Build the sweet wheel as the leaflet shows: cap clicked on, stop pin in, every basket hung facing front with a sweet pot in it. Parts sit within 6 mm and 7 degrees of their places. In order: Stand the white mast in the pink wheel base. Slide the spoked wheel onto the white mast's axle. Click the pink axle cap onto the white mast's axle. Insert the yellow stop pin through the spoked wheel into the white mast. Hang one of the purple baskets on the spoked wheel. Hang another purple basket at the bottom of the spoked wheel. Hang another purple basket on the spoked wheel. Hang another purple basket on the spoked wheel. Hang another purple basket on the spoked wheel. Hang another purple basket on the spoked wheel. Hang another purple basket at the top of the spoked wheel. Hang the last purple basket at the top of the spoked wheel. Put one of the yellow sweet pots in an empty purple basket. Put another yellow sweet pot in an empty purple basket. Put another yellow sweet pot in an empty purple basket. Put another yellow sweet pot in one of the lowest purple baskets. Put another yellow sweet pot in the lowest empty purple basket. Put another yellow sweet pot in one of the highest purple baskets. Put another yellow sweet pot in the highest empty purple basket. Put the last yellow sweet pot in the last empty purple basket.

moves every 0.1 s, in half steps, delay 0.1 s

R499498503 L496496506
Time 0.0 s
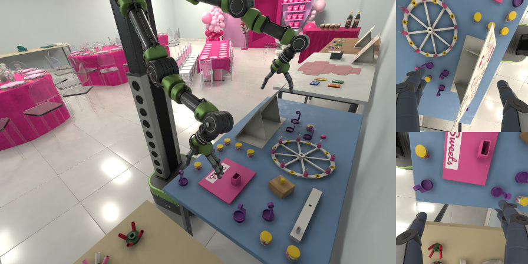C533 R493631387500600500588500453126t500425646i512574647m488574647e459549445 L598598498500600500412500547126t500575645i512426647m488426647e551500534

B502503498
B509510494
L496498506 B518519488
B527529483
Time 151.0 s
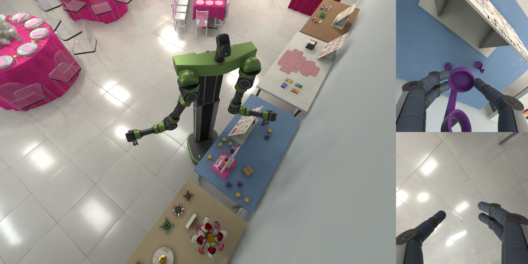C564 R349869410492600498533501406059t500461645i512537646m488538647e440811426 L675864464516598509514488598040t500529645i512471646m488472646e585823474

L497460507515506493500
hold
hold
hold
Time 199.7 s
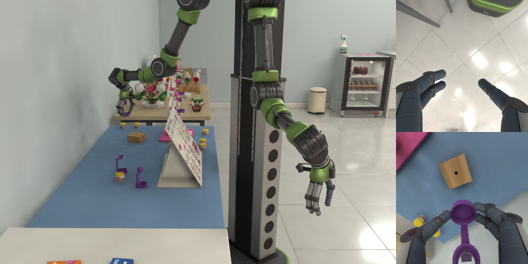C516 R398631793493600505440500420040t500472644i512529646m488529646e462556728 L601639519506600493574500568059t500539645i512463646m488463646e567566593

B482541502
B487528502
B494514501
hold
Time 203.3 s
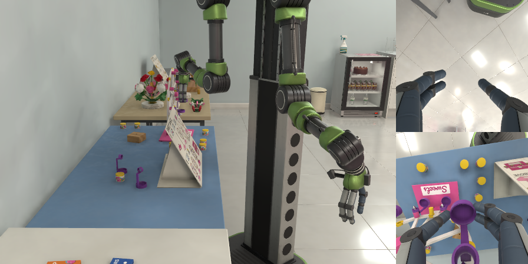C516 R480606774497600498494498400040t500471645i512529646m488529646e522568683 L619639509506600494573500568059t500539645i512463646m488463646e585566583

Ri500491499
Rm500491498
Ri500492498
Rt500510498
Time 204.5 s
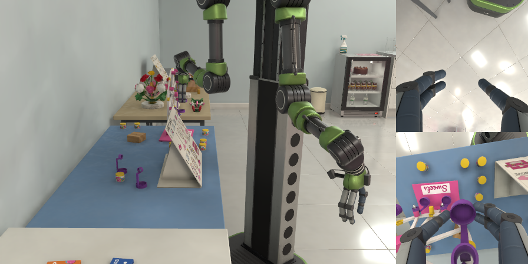C516 R480606774497600499494499400040t500471645i512528646m488529646e521568683 L619639509506600494573500568059t500539645i512463646m488463646e585566583

R479510506500502497500
R478508505
R478506505
R478502505500500500500
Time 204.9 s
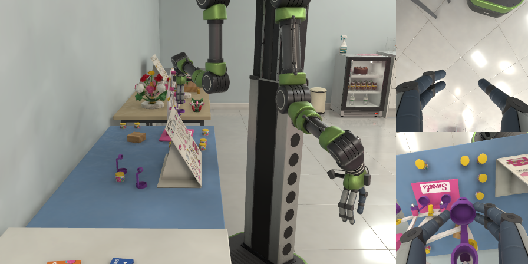C516 R477608774498600499493499400040t500471645i512528646m488529646e521568685 L619639509506600494573500568059t500539645i512463646m488463646e585566583

R479500503
R482502503500500503500
R483502502501500506500
R485502503501500508500
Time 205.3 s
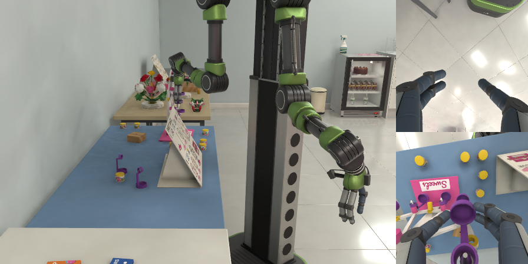C516 R473608775498600499493499400040t500471645i512528646m488529646e520568687 L619639509506600494573500568059t500539645i512463646m488463646e585566583

R485502503501500511500
R485504503
R486504501501500508500
R490502502
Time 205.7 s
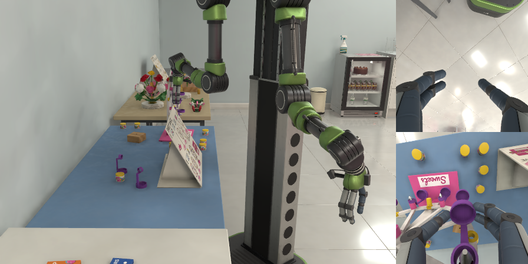C516 R471608775493600499493499400040t500471645i512528646m488529646e520568687 L619639509506600494573500568059t500539645i512463646m488463646e585566583

hold
hold
R499500502
hold
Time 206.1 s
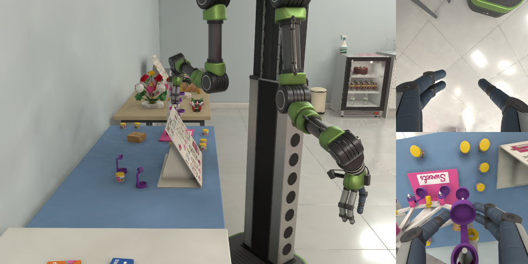C516 R470609775491600500493499400040t500471645i512528646m488529646e520568687 L619639509506600494573500568059t500539645i512463646m488463646e585566583

hold
hold
hold
hold
Rt500505499i500496499m500496499
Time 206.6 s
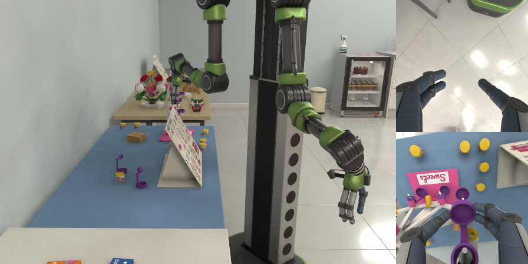C516 R470609775491600500493499400041t500471645i512529646m488529646e520568687 L619639509506600494573500568059t500539645i512463646m488463646e585566583

Rt500501500i500499500m500499500
Rt500498500i500501500m500501500
Rt500497500i500503500m500503500
Rt500496500i500504500m500504500
Rt500495500i500506500m500506500
Rt500495500
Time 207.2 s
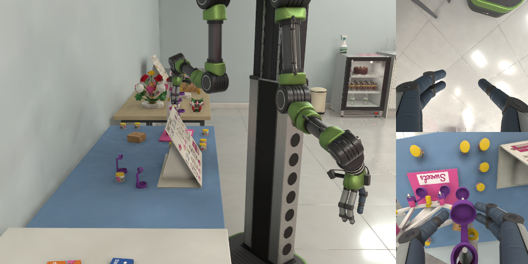C516 R470609775491600500493499400048t500467645i512532646m488532646e520568687 L619639509506600494573500568059t500539645i512463646m488463646e585566583

hold
hold
hold
R507500501
R520498501
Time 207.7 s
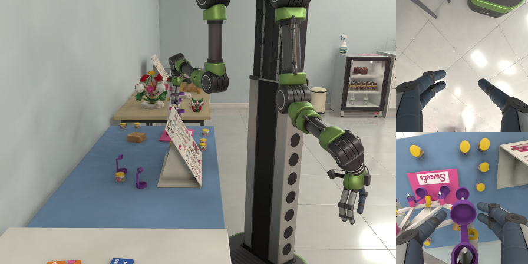C516 R470609775491600500493499400056t500463645i512536646m488536646e520568687 L619639509506600494573500568059t500539645i512463646m488463646e585566583

R537498500
R554496498
R566496495500502500500
R570496494500506497500
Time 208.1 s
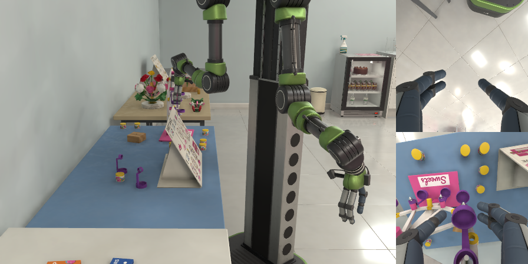C516 R474608775491600500494499400056t500463645i512536646m488536646e521568685 L619639509506600494573500568059t500539645i512463646m488463646e585566583

R561498489499518494500
R543498483499536492500
R520500473499554492500t500498500i500502500m500502500
R501502462498566493500
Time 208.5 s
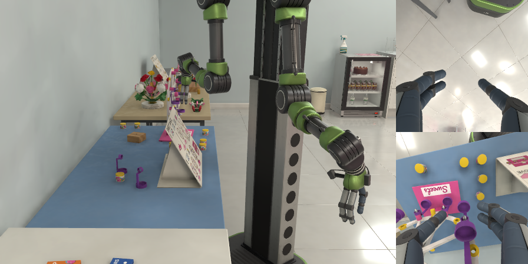C516 R483608773493600500486499401056t500463645i512536646m488536646e522567680 L619639509506600494573500568059t500539645i512463646m488463646e585566583

R484506450497572497500m500501500
R469508437497574500500
R446510424498572506500
R422512409498566509500
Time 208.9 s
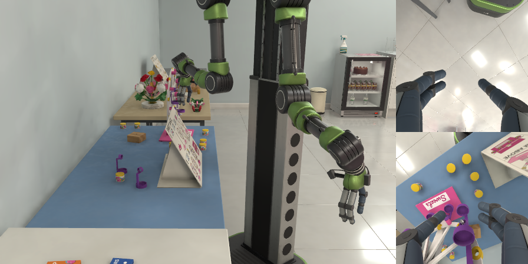C516 R482608766495600501452498412059t500461645i512537646m488537646e524567681 L619639509506600494573500568059t500539645i512463646m488463646e585566583

R401516397498552512500
R386520384497532510500
R379524376495508509500
R382528367494484508500
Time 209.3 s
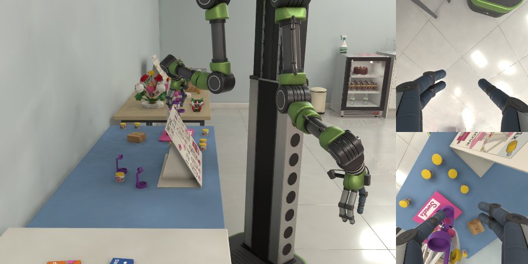C516 R469611752490599503428495430059t500461645i512537646m488537646e527567683 L619639509506600494573500568059t500539645i512463646m488463646e585566583

R388532360492468504500
R394534352492460504500
R401536347490456502500
R409538343492456504500
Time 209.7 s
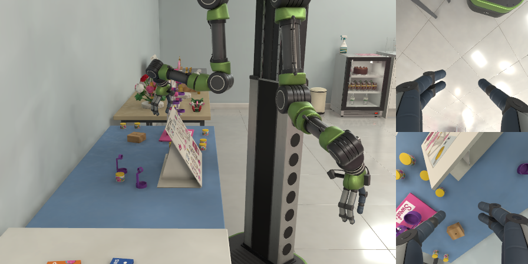C516 R451615731488599500436492424059t500461645i512537646m488537646e527568688 L619639509506600494573500568059t500539645i512463646m488463646e585566583

R413542342493458505500
R420546340494462508500
R421548338495466509500
R426550336497468510500
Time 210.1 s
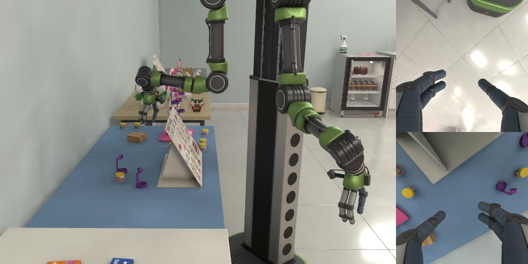C516 R437621707487599496454490412059t500461645i512537646m488537646e522568691 L619639509506600494573500568059t500539645i512463646m488463646e585566583

R428554336498472512500
R430558337503476513500
R435562350508482512500
R443564372519488511500
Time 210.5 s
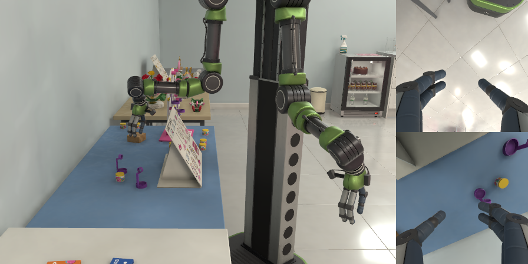C516 R426629683483598494468489406059t500461645i512537646m488537646e513568690 L619639509506600494573500568059t500539645i512463646m488463646e585566583

R454560405522494508500
R471552442519498505500
R483536473
R492522491506498502500
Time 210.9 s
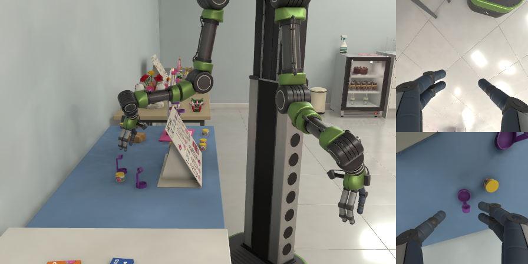C516 R418639666479598504472498404059t500461645i512537646m488537646e501566684 L619640508506600494573500568059t500539645i512463646m488463646e585566583

hold
hold
R500500500500500500500
hold
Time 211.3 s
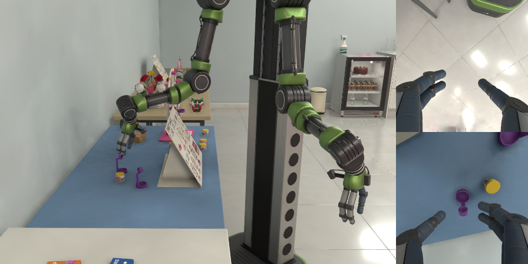C516 R417641665478597506473500404059t500461645i512537646m488537646e499566682 L619639509506600494573500568059t500539645i512463646m488463646e585566583

hold
R500510503
R496522505
R491548505498500499500
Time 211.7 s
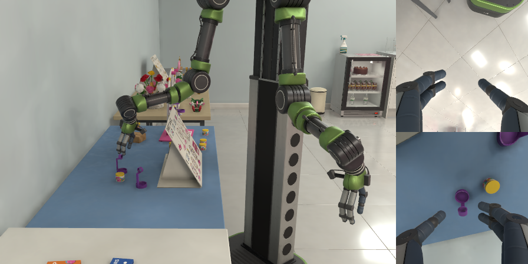C516 R417642665478597506473500404059t500461645i512537646m488537646e499566682 L619640508506600494573500568059t500539645i512463646m488463646e585566583

R485570506
R482586509
R481590507
R484580507
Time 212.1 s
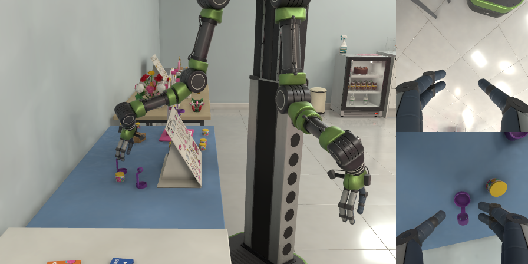C516 R415651665479598506473500404059t500461645i512537646m488537646e494565680 L619639509506600494573500568059t500539645i512463646m488463646e585566583

R488564505
R491548505
R493538505
R493530505
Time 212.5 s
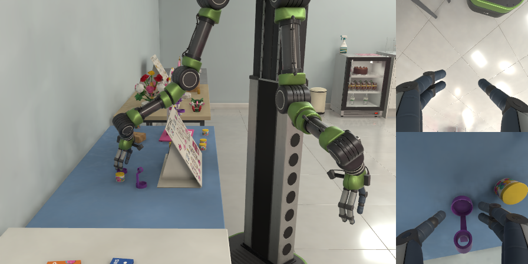C516 R413662666479598506473500404059t500461645i512537646m488537646e486562677 L619639508506600494573500568059t500539645i512463646m488463646e585566583

R496526505
R496516502
R499510502
hold
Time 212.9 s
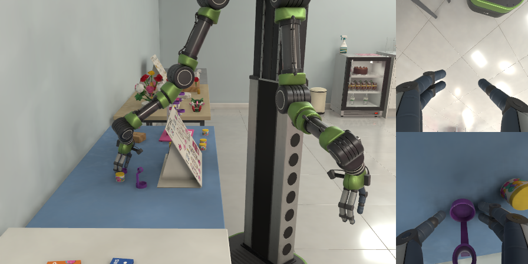C516 R412667666479598506473500404059t500461645i512537646m488537646e481559675 L619639509506600494573500568059t500539645i512463646m488463646e585566583

Rt500504500i500496500m500496500
Rt500508501i500494501m500494501
Rt500506500i500495500m500495500
Rt500514497i500488498m500489498
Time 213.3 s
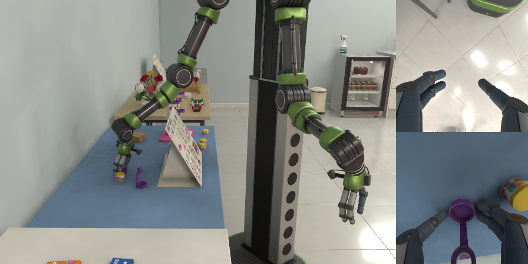C516 R411667666479598506473500404054t500465645i512536646m488534647e480559674 L619640509506600494573500568059t500539645i512463646m488463646e585566583

Rt500522493i500480496m500482495
Rt500522493i500480496m500481496
Rt500516496i500485498m500484497
Rm500485497
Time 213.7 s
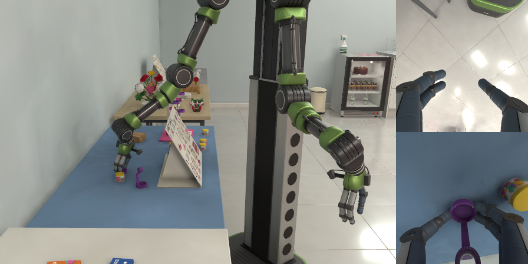C516 R411667666479598506473500404039t500473644i512529645m488529646e480559674 L619640508506600494573500568059t500539645i512463646m488463646e585566583

Rt500515497i500486498m500486497
Rt500514497i500488498m500488497
Rt500513497i500489498
Rt500511497i500490498m500490498
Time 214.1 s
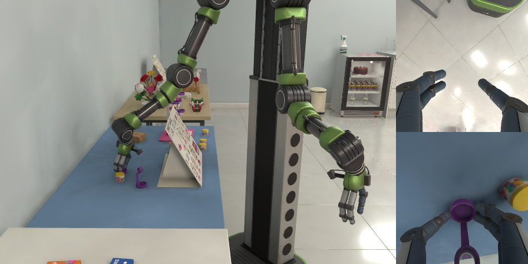C516 R411667666479598506473500404040t500472645i512529646m488528646e480559674 L619640508506600494573500568059t500539645i512463646m488463646e585566583

Ri500491498m500491498
R502498504t500509498 L500498503
R502486504i500492498m500492498 L500496513
R503470503500498500500 L500492528500496500500
R508444496500488500500 L505484556502494501500
R517420488499476502500 L512474583500488503500
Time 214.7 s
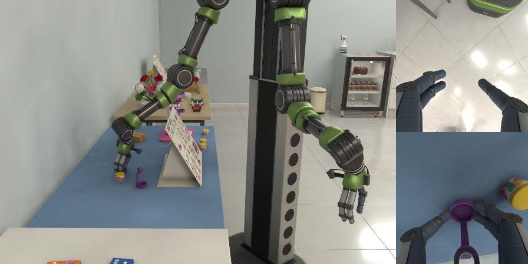C516 R411666666479598506473500404040t500471645i512529646m488529646e482560675 L619639510506600494573500568059t500539645i512463646m488463646e584566584

R536396475499464502500 L517464613500484503500
R552378463497456500500 L519454636500480503500
R565364450497450500500 L519448652502476501500
R573354441497444497500 L518446656502474501500
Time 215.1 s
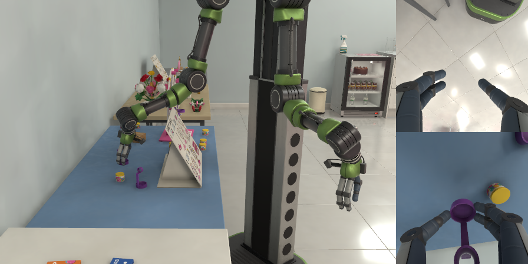C516 R415652663478597502488499401040t500471645i512529646m488529646e497565681 L621635524505600494568501573059t500539645i512463646m488463646e582568597

R579350433498440499500 L517446657500470500500
R585350430498438499500 L517446655501468498500
R587352430498436499500 L516450643501468498500
R590352429497434500500 L513456625501470498500
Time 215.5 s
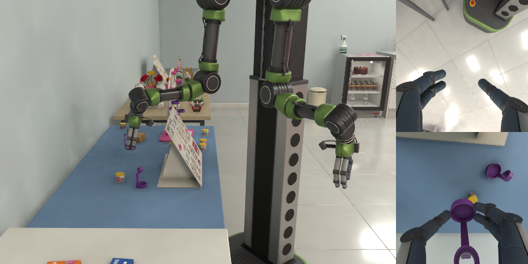C516 R426630653479598494518498402040t500471645i512529646m488529646e512568688 L623626548506600495556501583059t500539645i512463646m488463646e574567614

R596356429499432502500 L510466594501476498500
R600360427499430502500 L507476566501482498500
R607370428499428502500 L505486538
R611380429498426499500
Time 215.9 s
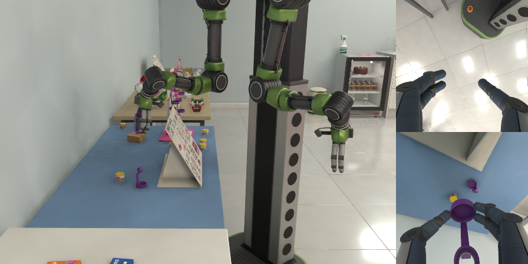C516 R440608642481597487550498413040t500471645i512529646m488529646e520568694 L625621564507600496544501590059t500539645i512463646m488463646e566564623

R613398433500426497500 L501498508501498498500
R615412437501424496500
R616428443504424495500
R613438446504424495500
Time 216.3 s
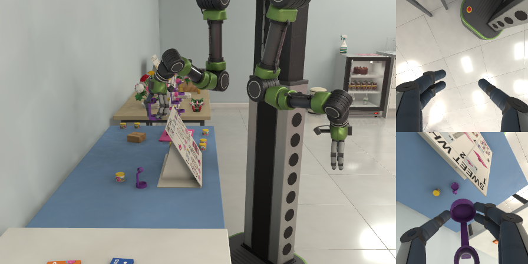C516 R457591632488598481579498438040t500471645i512529646m488529646e522568698 L625620567508600496542500591059t500539645i512463646m488463646e565564624

R606446451505426497500
R598454457505430497500
R579464467505442497500
R559474476504458498500
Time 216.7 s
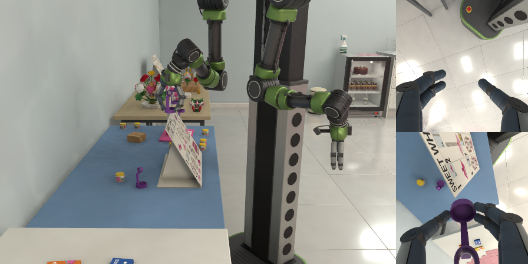C516 R474582624497598482596498473040t500471645i512529646m488529646e521568700 L625620567508600496542500591059t500539645i512463646m488463646e565564624

R534484487501474498500
hold
hold
R503498500
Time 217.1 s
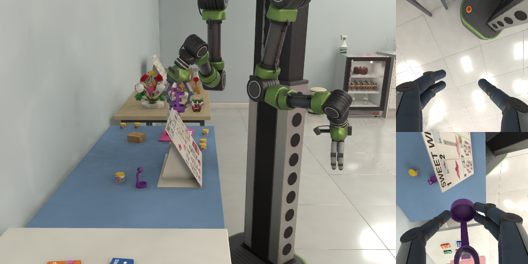C516 R481579621501599483600498491040t500471645i512529646m488529646e520568700 L625620567508600497542500591059t500539645i512463646m488463646e565564624

hold
hold
hold
hold
L500498503
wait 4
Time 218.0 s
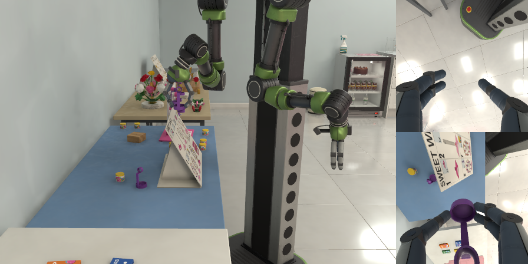C516 R481579620501598483600497492040t500471645i512529646m488529646e520568699 L625620567508600496542500591059t500539645i512463646m488463646e565564624

R502500501 B500498496
B500495489
B500491480
L499498504 B500488472
B500485463
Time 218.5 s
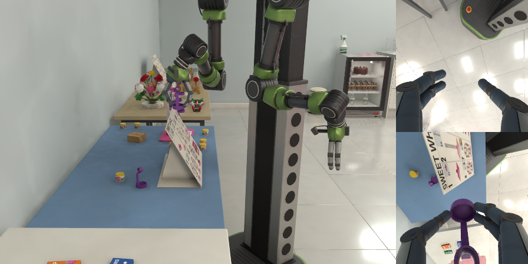C516 R480579624500599483599498489040t500471645i512529646m488529646e520568702 L622620566508600496545500589059t500539645i512463646m488463646e563564626

B499482456
B499479449
B499477442
B499474436
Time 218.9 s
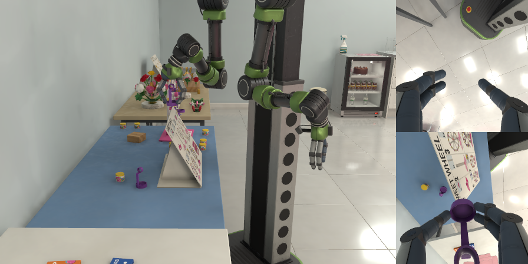C516 R472579641499599483597497477040t500471645i512529646m488529646e522568714 L606620567507600496556500583059t500539645i512463646m488463646e555564632

B498472430
B498470426
B498468421
B498467418
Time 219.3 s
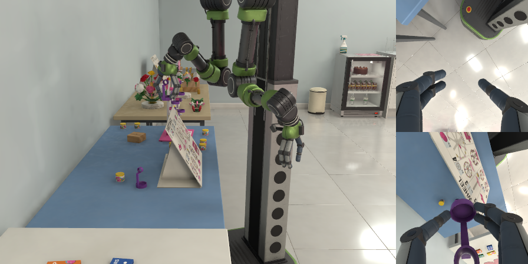C516 R465579670495599483591497458040t500471645i512529646m488529646e528568731 L581620570506600494571500571059t500539645i512463646m488463646e545564645

B498466416
B497465415
B497464413
B497465413
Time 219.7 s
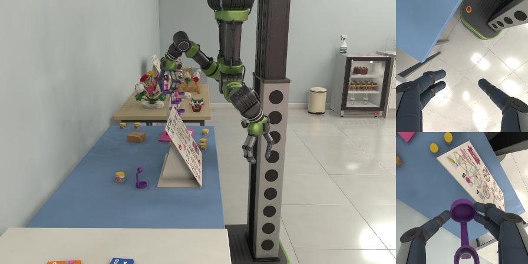C516 R464579706491598485578497437040t500471645i512529646m488529646e540568750 L553620581505600493586500551059t500539645i512463646m488463646e535564663

B498466414
B498466416
B498467419
B498468423
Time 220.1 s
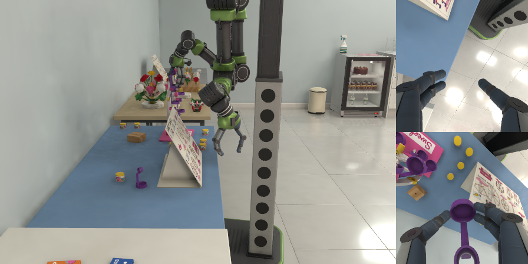C516 R472579743488598487560497420040t500471645i512529646m488529646e557568767 L528620600503600492596500529059t500539645i512463646m488463646e530564683

B498470427
B498472431
B498475437
B499477443
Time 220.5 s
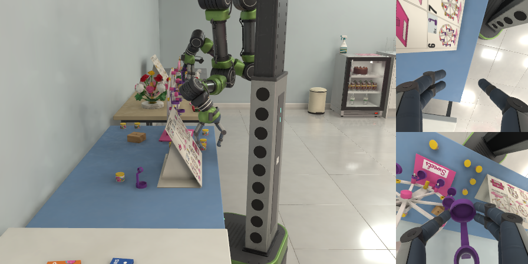C516 R486579772485598490541497409040t500471645i512529646m488529646e574568777 L510620620501600491600500507059t500539645i512463646m488463646e530564701

B499480450
B499483457
B499486465
B500489473
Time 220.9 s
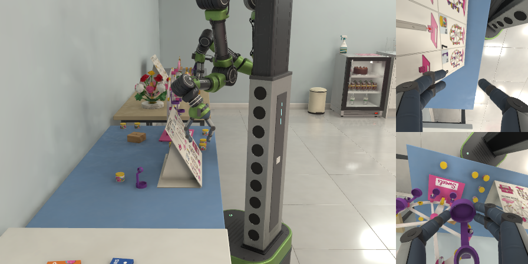C516 R500579790484598493527497404040t500471645i512529646m488529646e587568781 L501620636500600491600500492059t500539645i512463646m488463646e533564713

B500492482
B500496490
hold
hold
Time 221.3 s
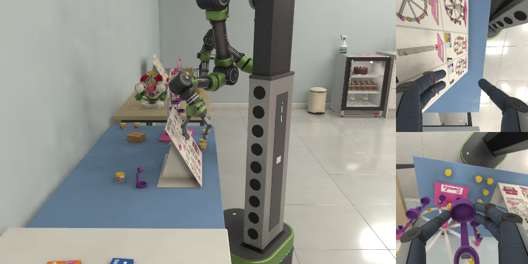C516 R506579796484598494521497402040t500471645i512529646m488529646e593568783 L498619643499600491599500486059t500539645i512463646m488463646e534564717

hold
hold
hold
hold
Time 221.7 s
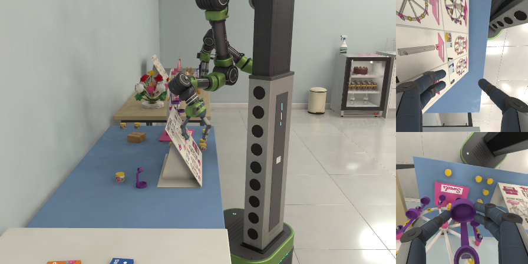C516 R506579796484598494521497402040t500471645i512529646m488529646e593568783 L497620643499600492599500486059t500539645i512463646m488463646e534564717

L497488495496502500500
L489472486491504501500
L475444469481506503500
L461416451473508506500
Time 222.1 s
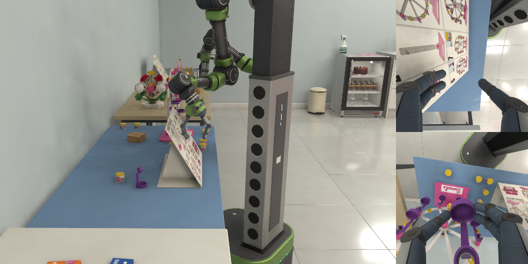C516 R506579796484598494521497402040t500471645i512529646m488529646e593568783 L497618642499599490599500486059t500539645i512463646m488463646e534564717

L441392435465512508500
L424380427462514511500
L404392426463520512500
L390416430467528512500
